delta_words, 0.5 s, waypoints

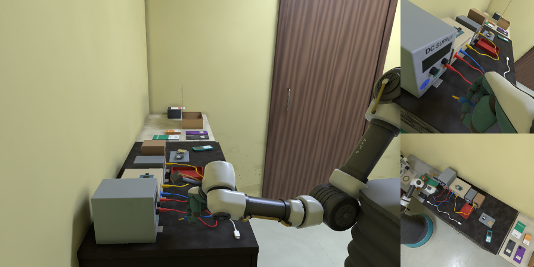R -25 484 691, -23 97 -4, -15 0 99, 0, tips 18 36 106, 19 55 108, 7 45 63, -10 43 56, -22 41 52. Base. Camera 538, 0 30 96, 100 -1 0

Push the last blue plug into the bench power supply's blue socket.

R left 60 down 22 near 10 cw 5 tipright 1t500507497i501493496m500500499r500500500l500500499 B500500500
